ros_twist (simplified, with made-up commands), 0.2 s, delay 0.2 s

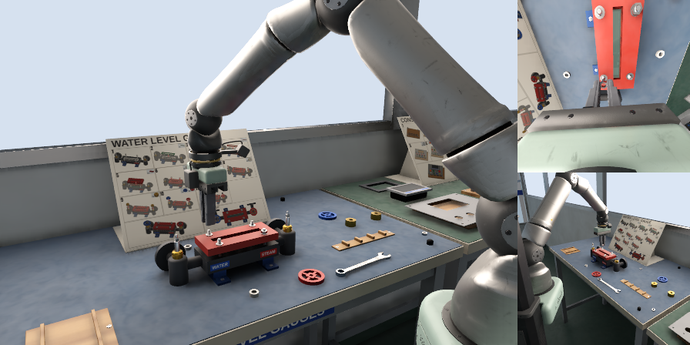R 528 -283 967, 0 0 -100, -62 78 0, 12. Camera 321 472 1262, 12 -96 -24, -99 -12 0

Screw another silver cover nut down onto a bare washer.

twist: {linear: {x: 0.000, y: 0.000, z: -0.027}, angular: {x: 0.00, y: 0.00, z: 0.00}}
gripper: {position: 0.000}
